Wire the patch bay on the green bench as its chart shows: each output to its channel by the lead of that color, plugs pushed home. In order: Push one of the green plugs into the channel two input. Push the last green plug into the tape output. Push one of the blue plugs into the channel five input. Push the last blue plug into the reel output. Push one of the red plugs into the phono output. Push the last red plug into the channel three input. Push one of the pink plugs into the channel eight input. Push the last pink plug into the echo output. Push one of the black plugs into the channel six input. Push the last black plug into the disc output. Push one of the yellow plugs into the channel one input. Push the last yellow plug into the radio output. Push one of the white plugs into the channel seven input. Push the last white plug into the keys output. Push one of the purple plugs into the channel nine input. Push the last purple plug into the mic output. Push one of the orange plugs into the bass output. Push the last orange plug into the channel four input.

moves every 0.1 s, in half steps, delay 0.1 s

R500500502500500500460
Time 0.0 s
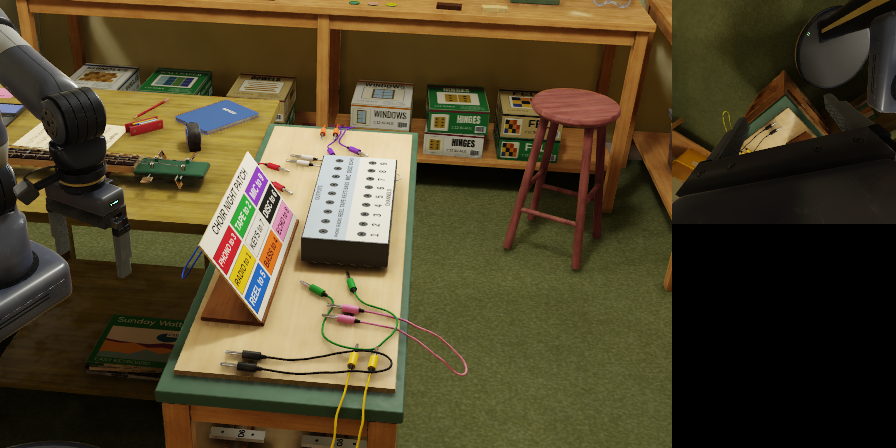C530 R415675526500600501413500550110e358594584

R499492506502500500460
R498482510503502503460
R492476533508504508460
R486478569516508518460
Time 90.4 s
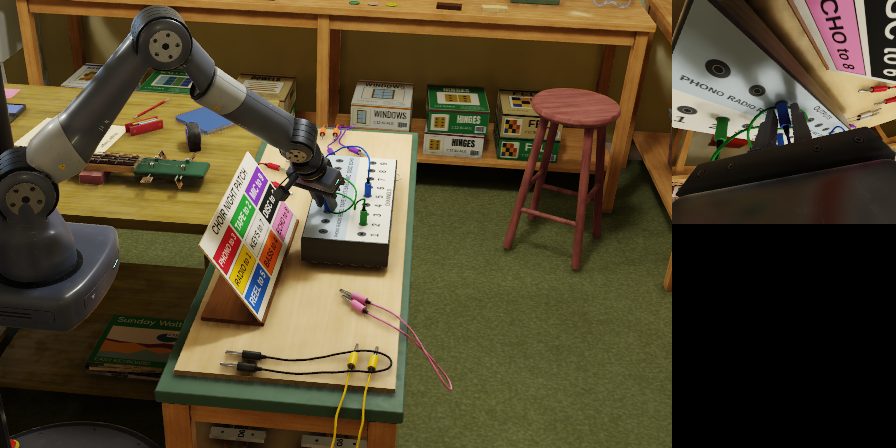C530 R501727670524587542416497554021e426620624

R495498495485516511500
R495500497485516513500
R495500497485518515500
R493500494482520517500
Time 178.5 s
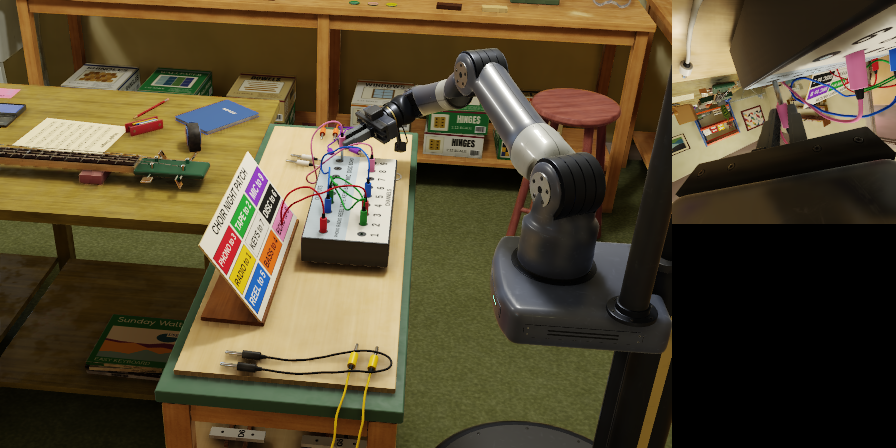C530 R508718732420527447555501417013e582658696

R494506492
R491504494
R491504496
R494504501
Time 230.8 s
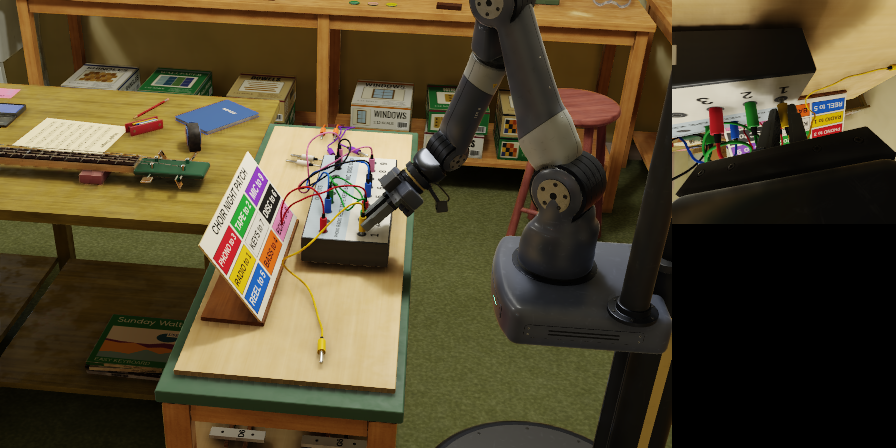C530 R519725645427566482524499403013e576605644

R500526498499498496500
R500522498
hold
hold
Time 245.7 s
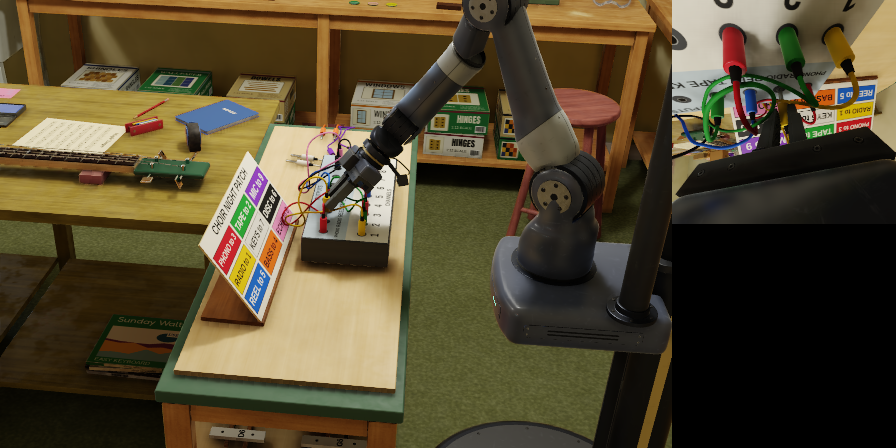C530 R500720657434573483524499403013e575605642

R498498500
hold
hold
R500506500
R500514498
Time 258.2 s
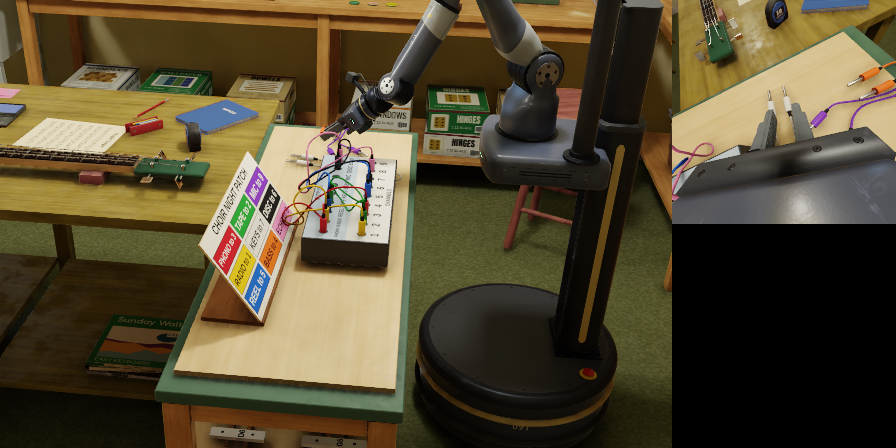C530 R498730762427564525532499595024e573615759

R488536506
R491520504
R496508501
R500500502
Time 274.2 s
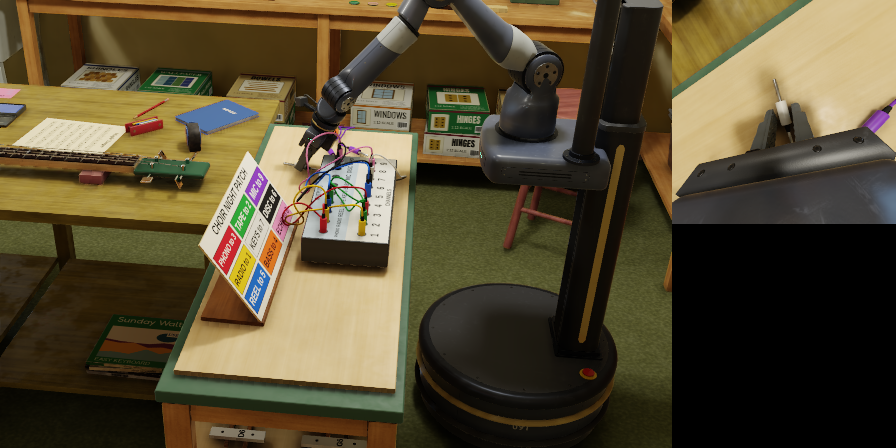C530 R484745753461591515535500594023e561627759

hold
hold
hold
hold
R501484502
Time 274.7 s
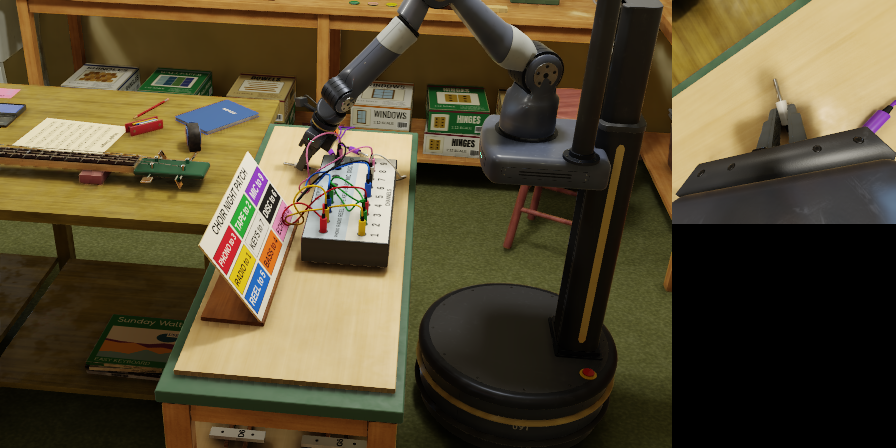C530 R484745753461591515535500594013e561627759

R502466500
R502438499497502497500
R503412497496502493500
R506390493491504488500
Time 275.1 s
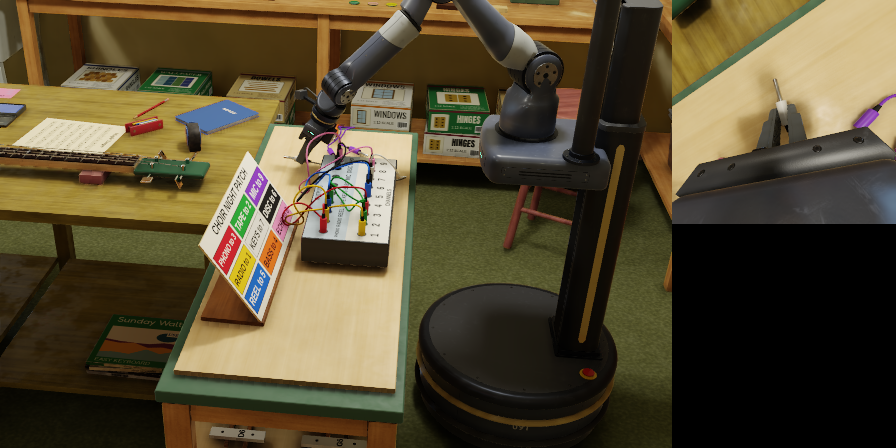C530 R484735752462592514536501593013e566621761

R508378485486508482500
R510376474479512475500
R513376462475514467500
R519386447470516462500
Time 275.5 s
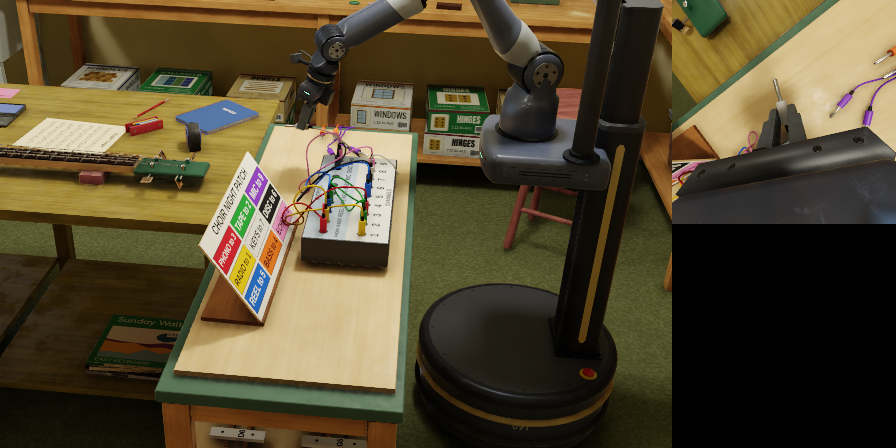C530 R485713749474596506541505591013e572615763

R524402432465516457500
R528424414463518455500
R531444401462520452500
R536474391462520452500
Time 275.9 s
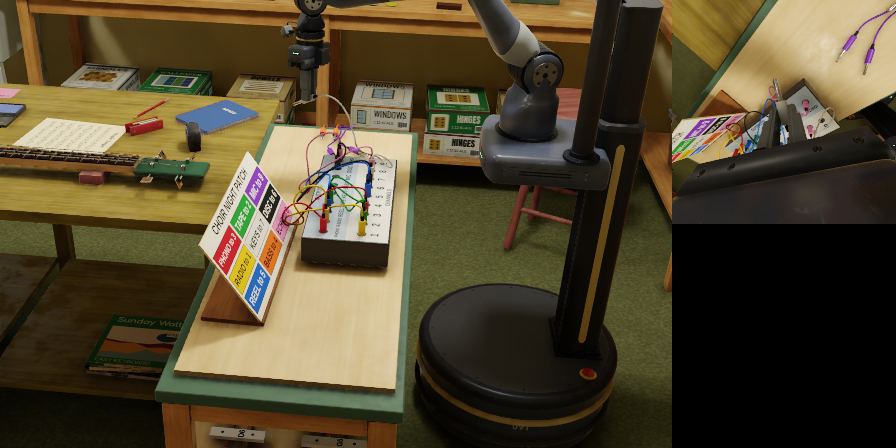C530 R491689731508598480557512582013e566620762

R537496385460520452500
R536518387460520452500
R535534395460520450500
R532554405460520450500
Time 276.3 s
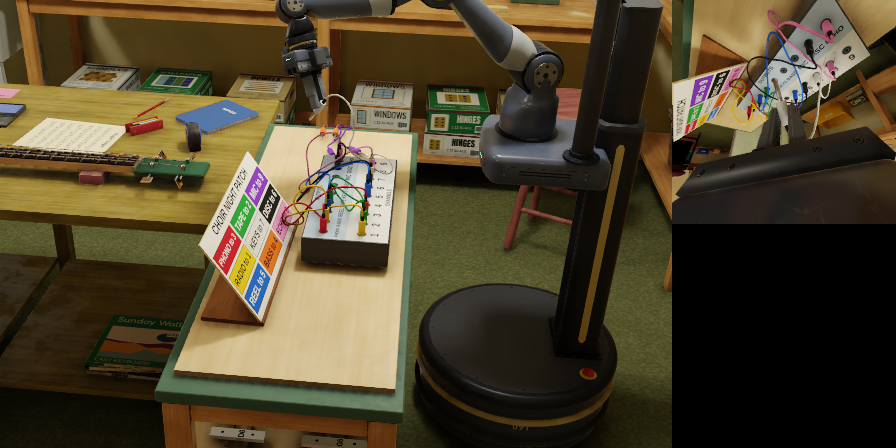C530 R498689707536580451571511569013e557632758

R527568418463518455500
R524580434470516460500
R517582455476514470500
R512570476486510482500
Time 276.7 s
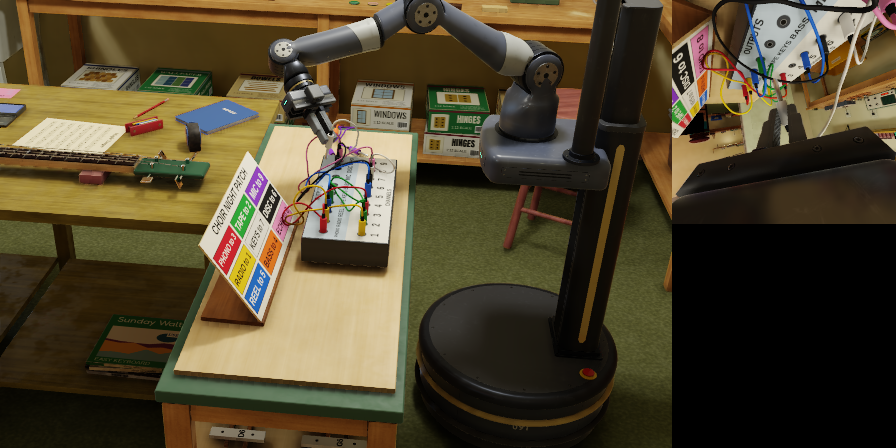C530 R503701692549554432580503560013e552643755

R507554489494504490500
R503528497499502498500
R502514500
R501504502
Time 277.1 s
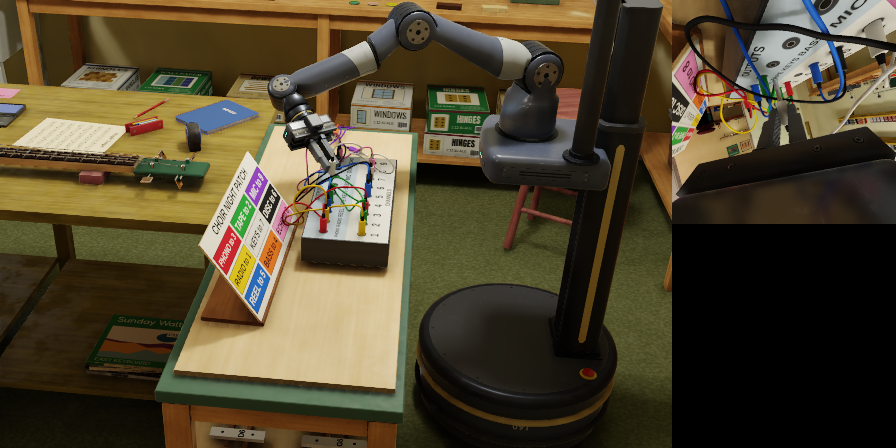C530 R504713688550545426583500556013e548651754

hold
hold
hold
hold
R502496509
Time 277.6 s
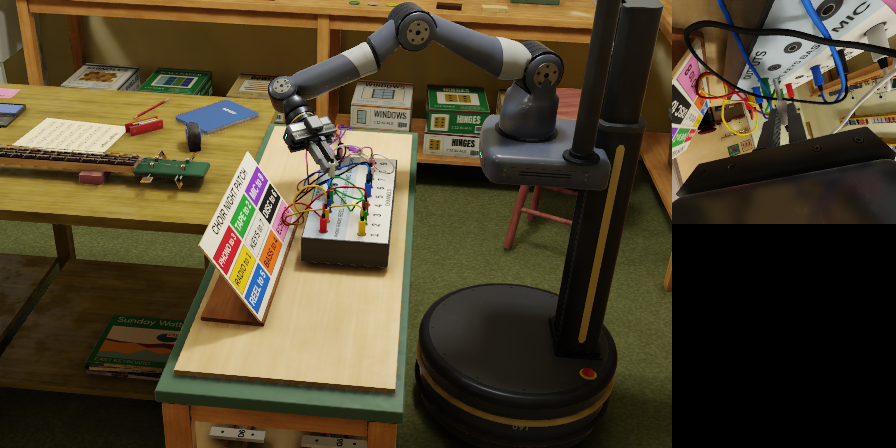C530 R504714688550545426583500556013e548651754

R500496516
R496496526
R495496530499500498500
R493502529
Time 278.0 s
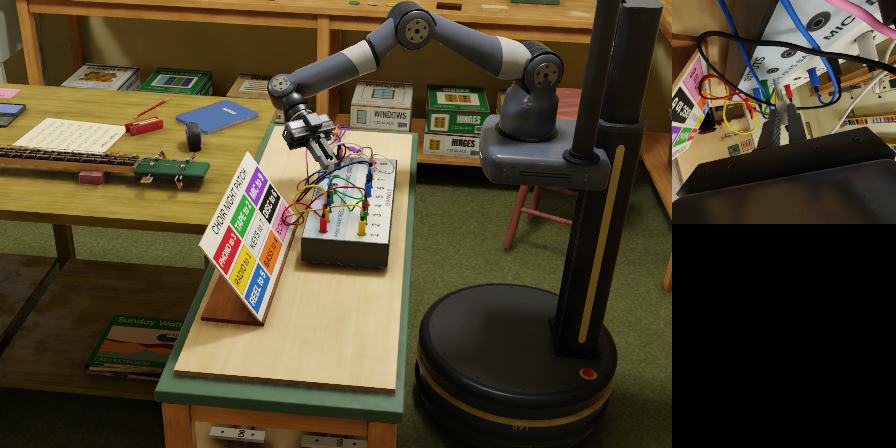C530 R503714693550545426583500556013e548651756

R495510523
R503512505
R510510484
R513504472
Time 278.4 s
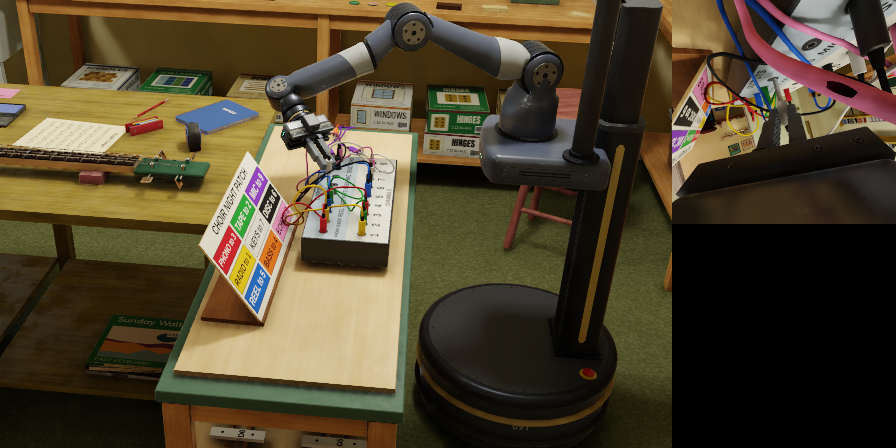C530 R503716694550544426583499556013e547653757

R512500474
R508498481500500500500
R507498489
hold
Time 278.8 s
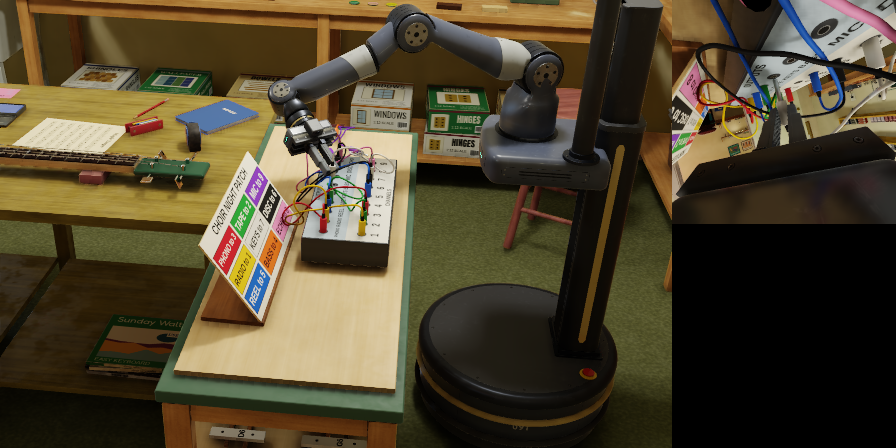C530 R504717689550544426583499556013e548653754

hold
hold
R502498500
R502498499
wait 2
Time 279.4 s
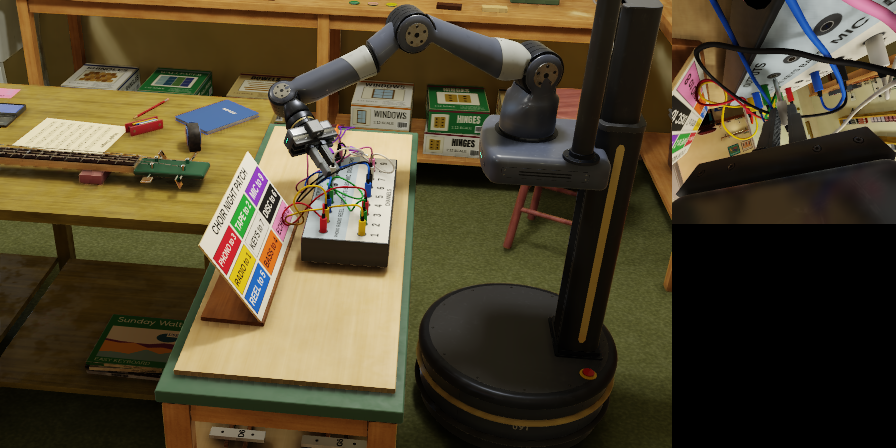C530 R505717688550544426583499556013e548653754

R502500500
R502502500
R504504501
R503506503
R501508502
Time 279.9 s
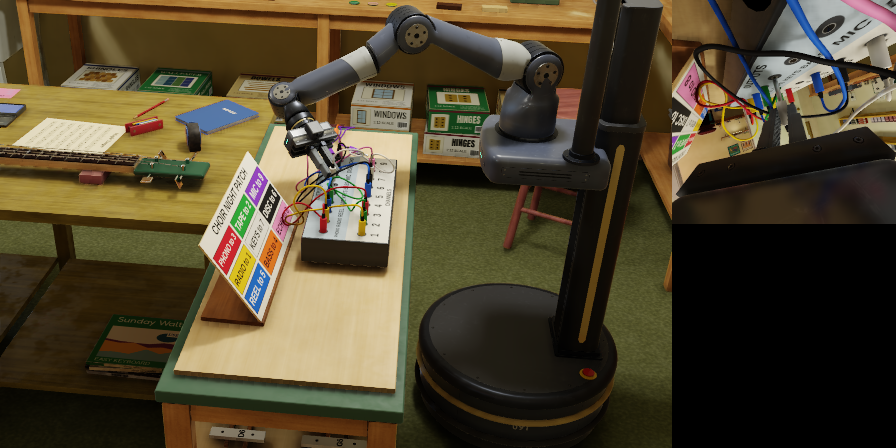C530 R505717688550544426583499556013e548653754

R501508502
R502504500
hold
hold
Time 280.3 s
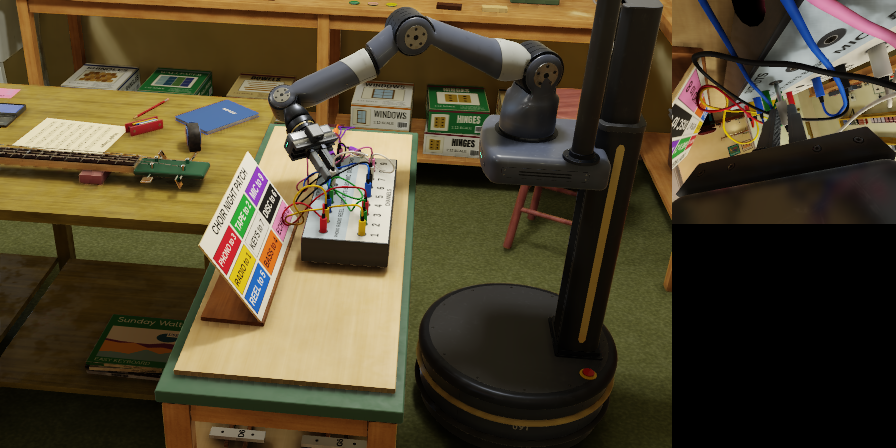C530 R505719688550544426583499556013e547654754

R502506500
R502516500
R502522500
R501524502
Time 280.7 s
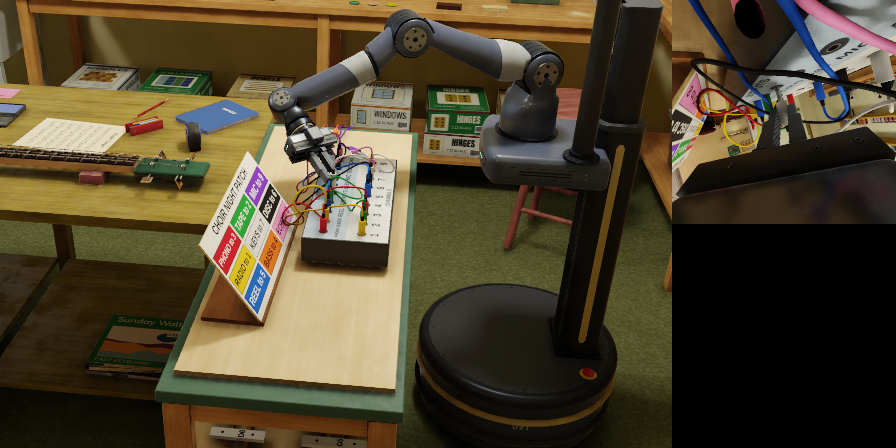C530 R505721688551543425583499556013e547656754

R502530500502500500500
R502532500
R502534499
R502528499
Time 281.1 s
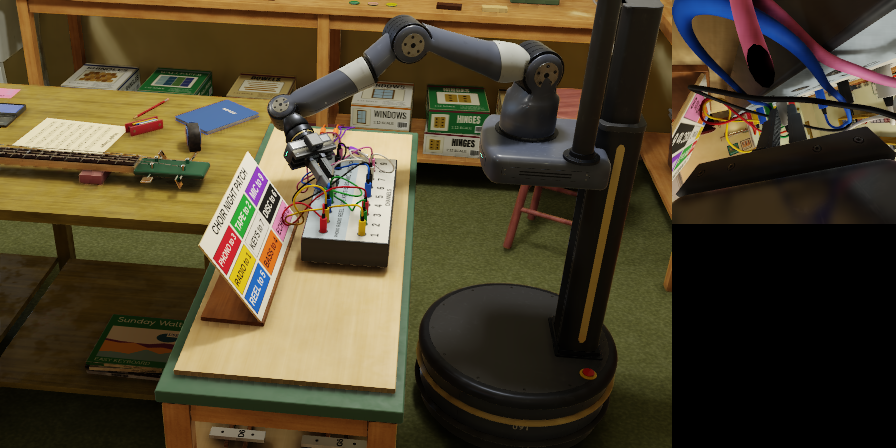C530 R505725689551543425583499556013e546660754

R502526499
R502530499
hold
hold
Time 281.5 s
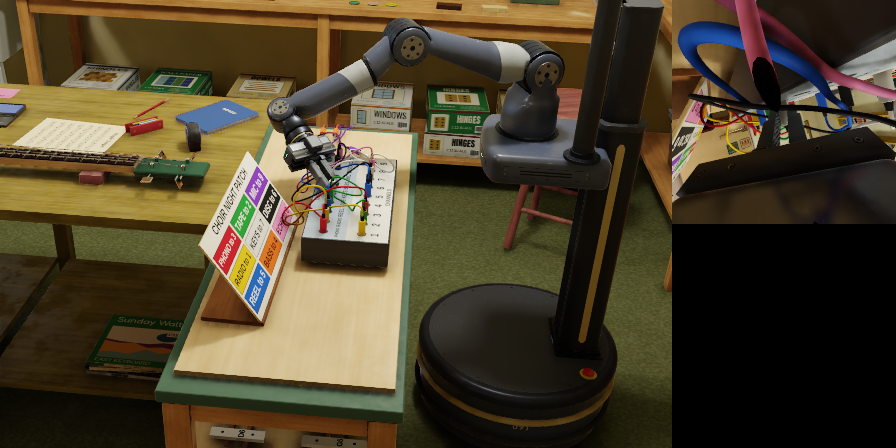C530 R504726689551541425583500556013e545661754

hold
R504522499
R504512499
R504504499
R504498499
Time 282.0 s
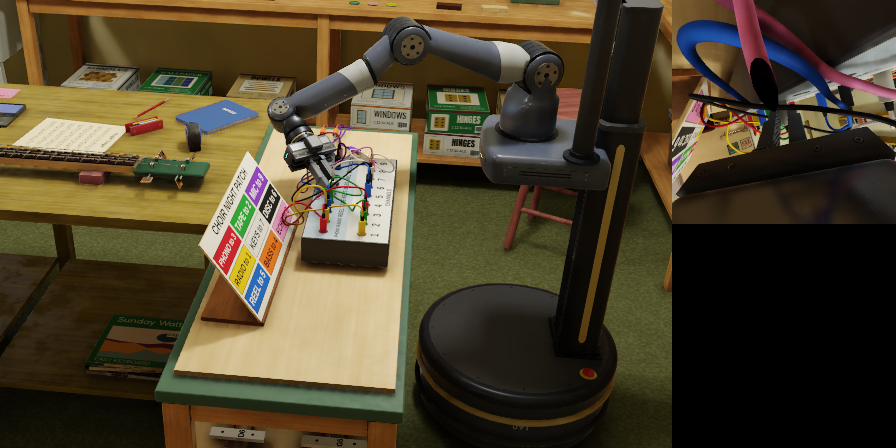C530 R505726689551543425583499556013e546660754

R502496499
R502494499
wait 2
R502498499502500500511
hold
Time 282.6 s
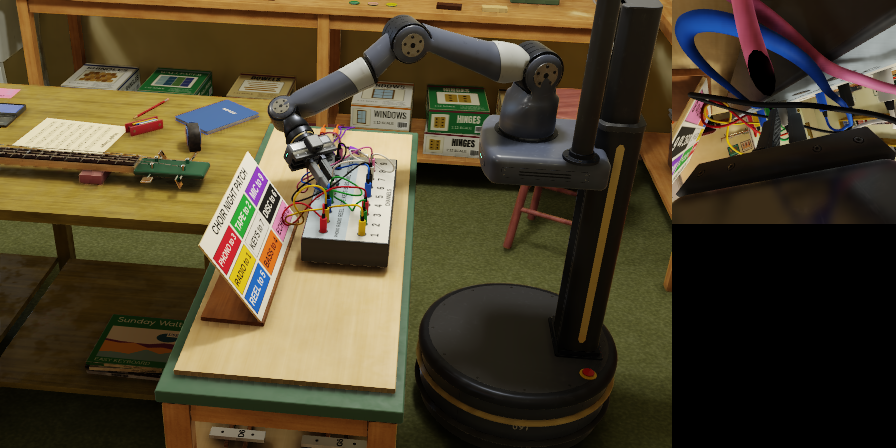C530 R505726689551544426583499556013e546659754

R502500499
hold
hold
hold
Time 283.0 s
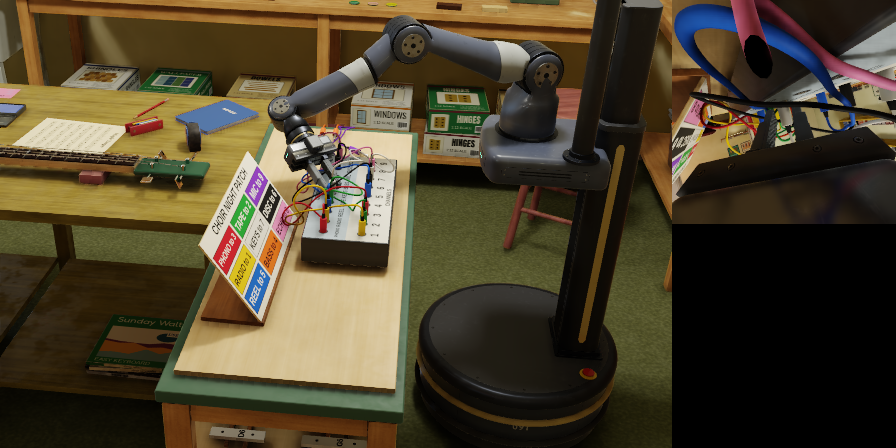C530 R505726688551544426583499556024e546659753

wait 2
R497490512
R488482524
R474466543503500503500
R464452557509500506500
R458432572519504506500
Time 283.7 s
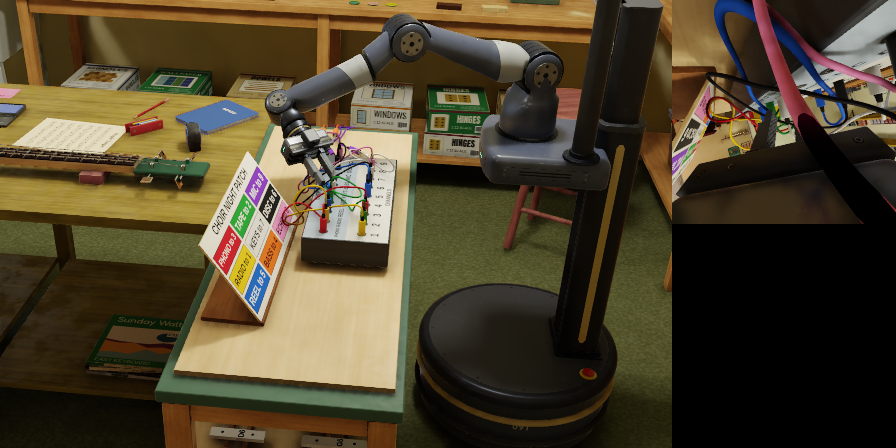C530 R502722693551545427583499556024e545658756

R461422577526510502500
R479422571529522488500
R498430561531534472500
R508438555529538464500
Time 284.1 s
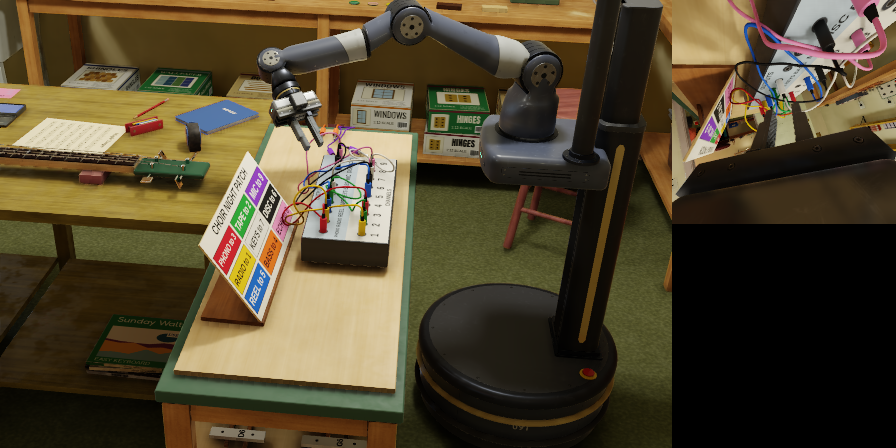C530 R494705710544558432588485544024e549645765

R510448554529538464500
R511456552529538466500
R514460555529538466500
R515466557529538464500
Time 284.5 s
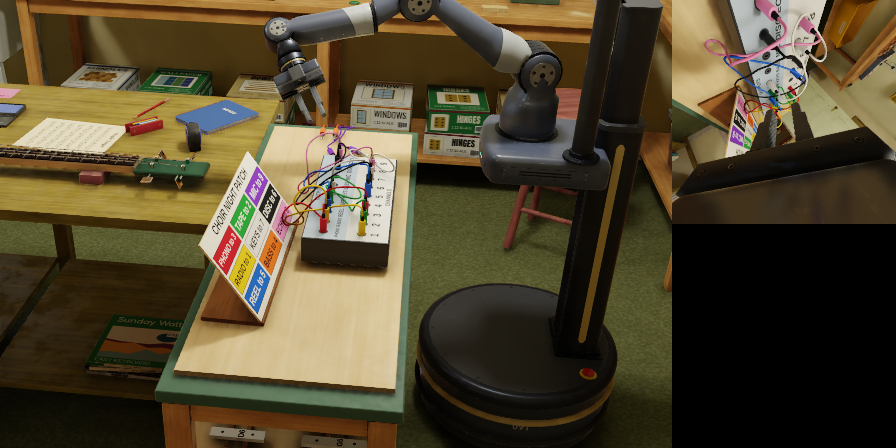C530 R495694721540562433588454511024e554635771

R515468559529538464500
R515474559529538466500
R516480563529538464500
R518486566529538464500
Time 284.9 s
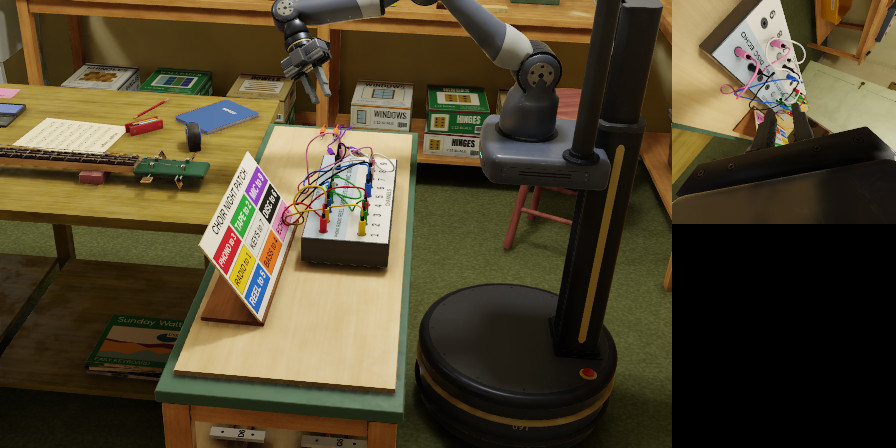C530 R498688734539566436570434474024e558628776

R518492566529538464500
R518500566529538466500
R518508566529538466500
R517516568531538464500
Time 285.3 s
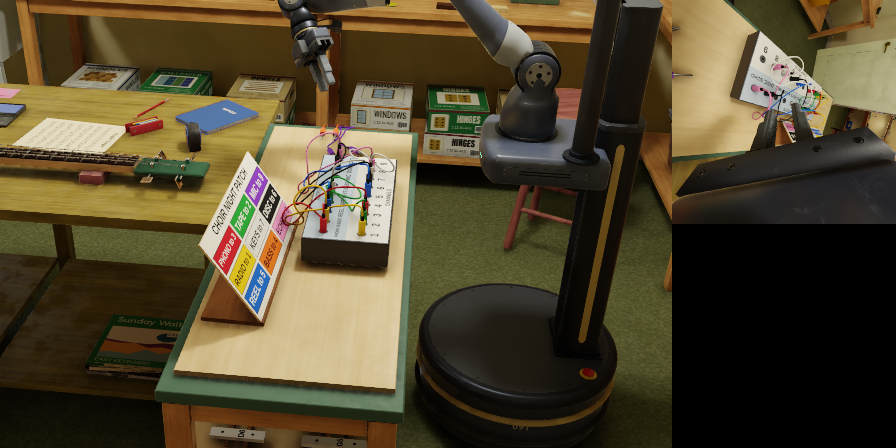C530 R501688749539569439539428442024e561625782

R518524566529536464500
R518534566529538464500
R517540561529538466500
R515550557530538466500
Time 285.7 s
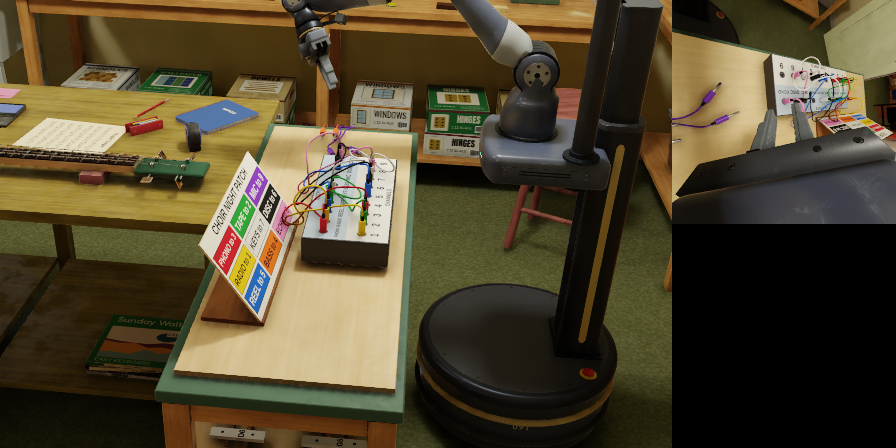C530 R504694763541571444500438422024e560626787

R516560555531538464500
R514568553529538464500
R515574549529538466500
R516584547529538466500
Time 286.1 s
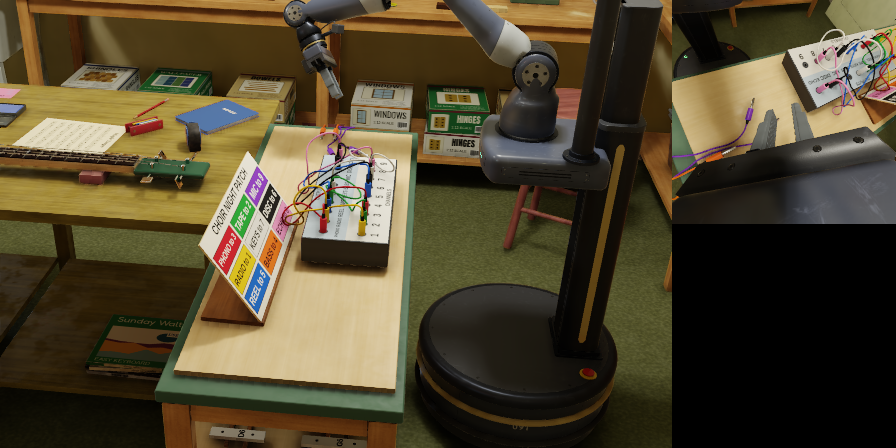C530 R507708775545572447462462416024e556632792

R517586541528536468500
R519586533525532471500
R521580525522526476500
R518562512514518485500
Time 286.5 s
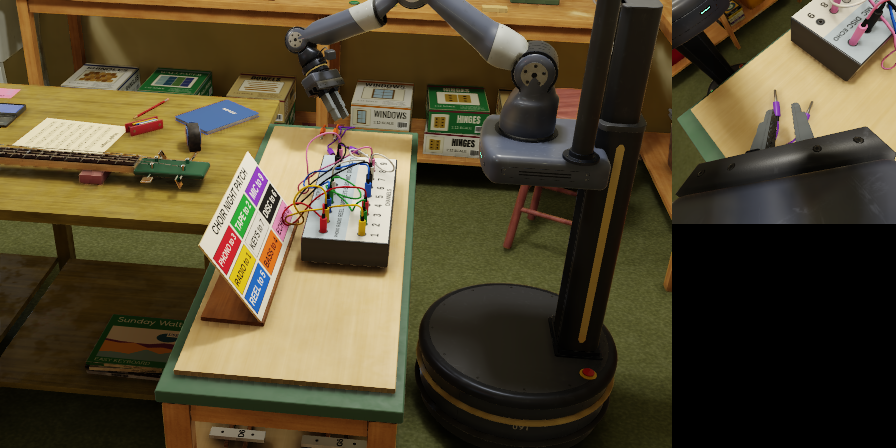C530 R511727783549571449435491425024e552641797

R516546504509510490500
R511526498505504495500
R507512497
hold
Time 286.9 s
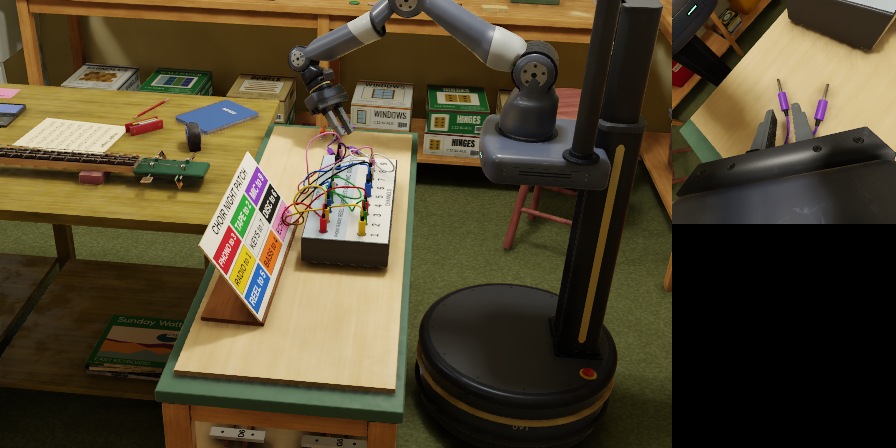C530 R513736783551570450430500429024e550644797

hold
hold
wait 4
R502500499
hold
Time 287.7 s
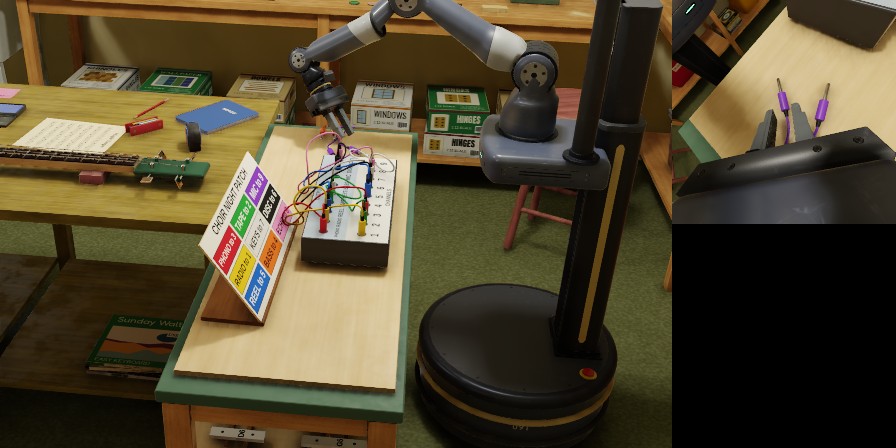C530 R513736783550571450430500429024e550644797

hold
hold
R510502492
R521506482
R526516477
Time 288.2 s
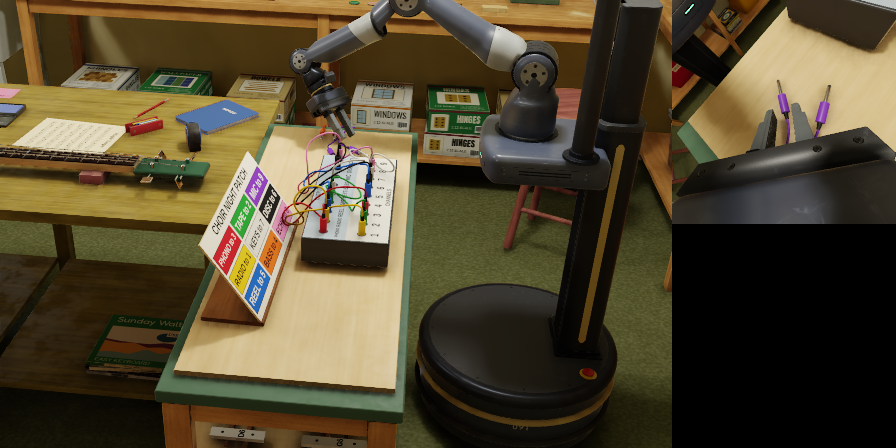C530 R515737781550571450430500429024e551643796

R526526477500498502500
R518528486
R510524494
R504514499
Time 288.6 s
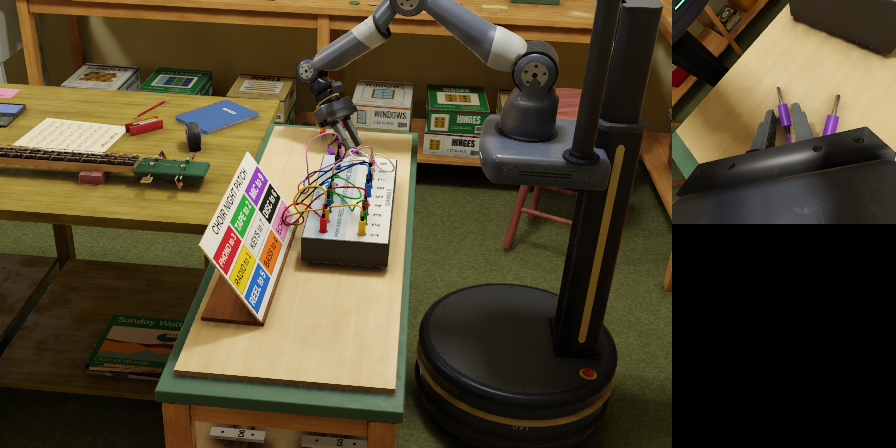C530 R519743778550571451430500428024e550643795

R502506500
R502502500
hold
R502498500500500500476
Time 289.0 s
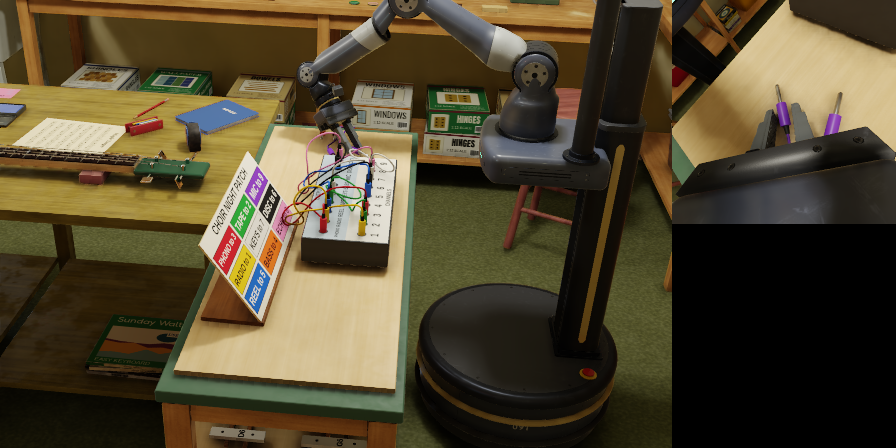C530 R519744778550571451430500428024e550644795

hold
hold
hold
hold
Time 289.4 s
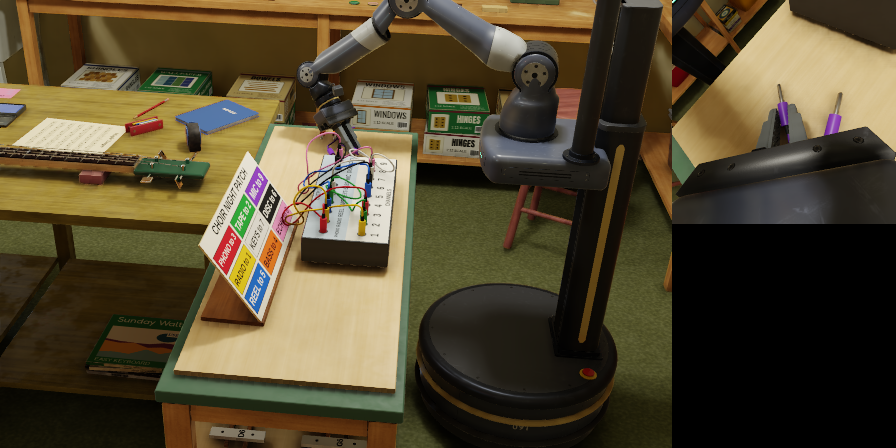C530 R519744778550571451430500428014e550644795

hold
R502486500
R502470500
R502442499503500505500
R503418497506498510500
R504396491510494517500
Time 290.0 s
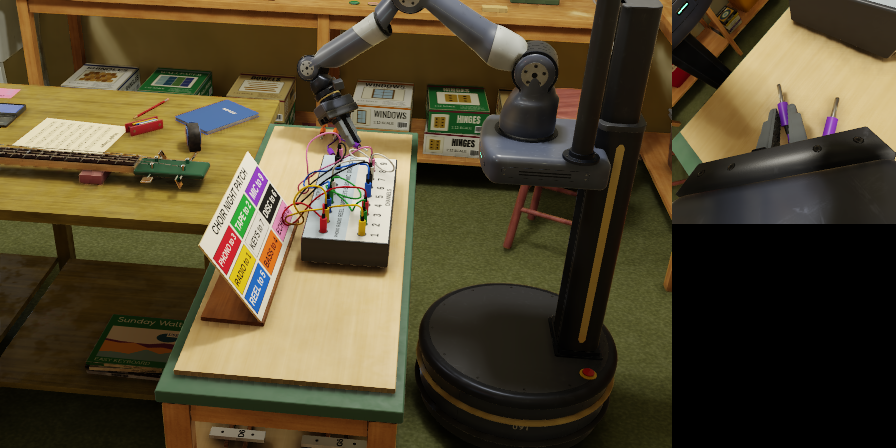C530 R519735778549573452430499428014e555634793

R504388482515492524500
R507384471522488536500
R511394461525486543500
R515410446528486548500
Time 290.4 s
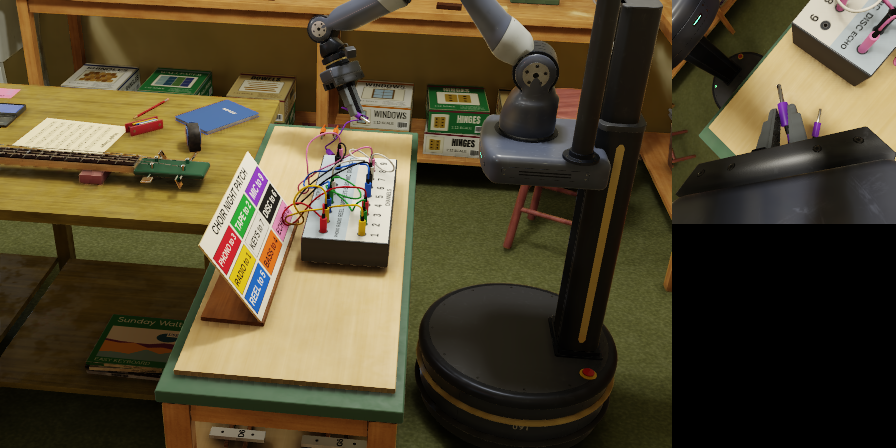C530 R520711773534588466436494423014e574611784

R517426428529486550500
R518450414529486550500
R520466406529484550500
R520484404529484550500
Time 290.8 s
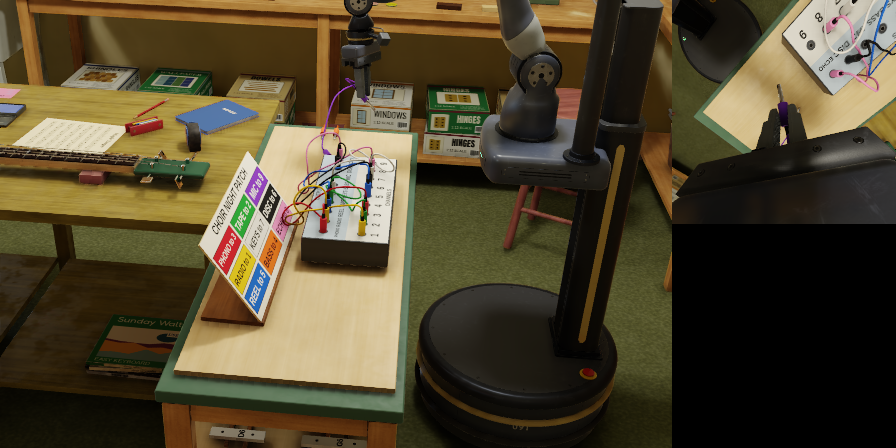C530 R524698756501599489448491415014e599597772

R520496406529486550500
R516506424526486547500
R515512438523486544500
R510518457520488538500
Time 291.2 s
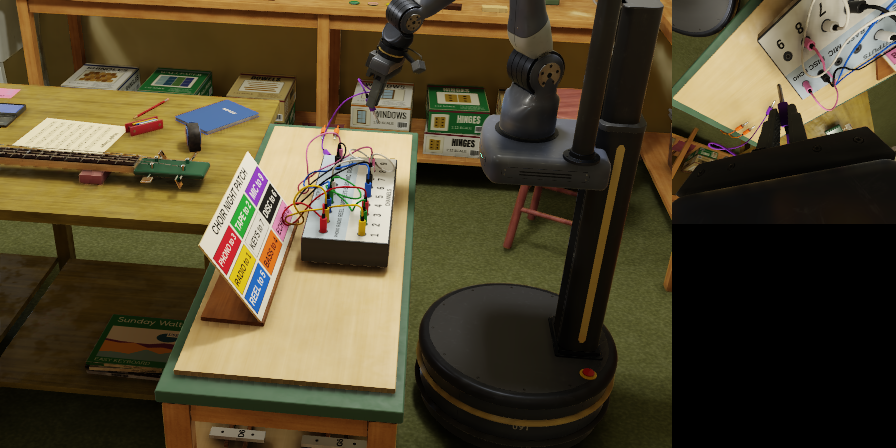C530 R528698738465593509461494408014e610595766

R507522469519490533500
R505528477517492531500
R504532482518492529500
R502538490513492524500
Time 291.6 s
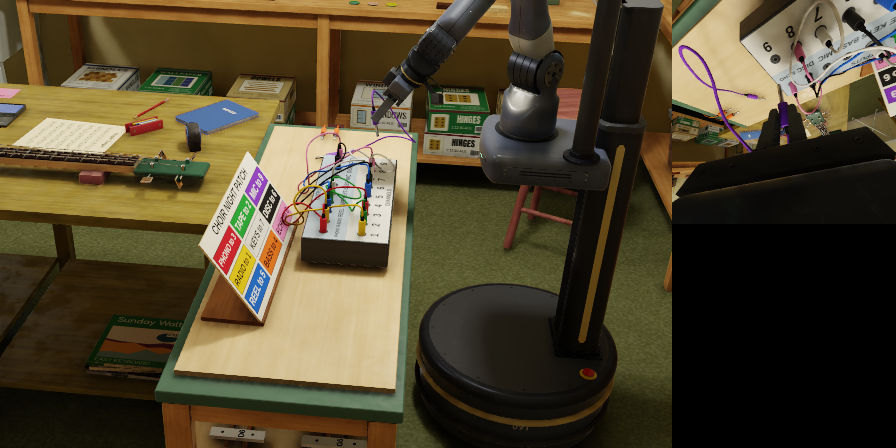C530 R529702731444581517468498405014e609596760

R501542494508494518500
R500542498506496512500
R500534500503500507500
R500522502501500502500
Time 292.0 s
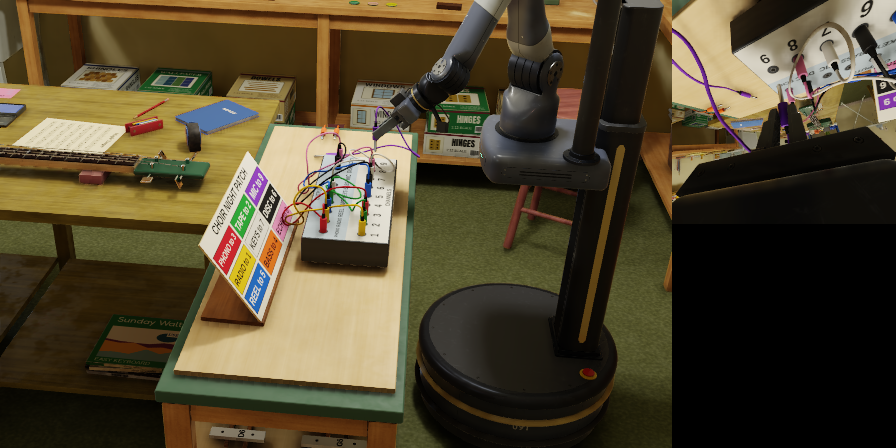C530 R529711729433571520473501404014e603600751

R501510502
R501504502
hold
hold
